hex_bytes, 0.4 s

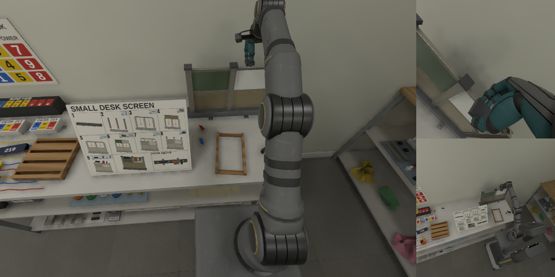R 157 366 635, 9 99 -6, -6 6 100, 27, tips 12 19 104, 18 59 105, 3 59 105. Base. Camera 694, 0 81 59, 100 0 0

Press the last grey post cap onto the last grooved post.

7FF804802800800800DA18008008008008008008008008009973B4805
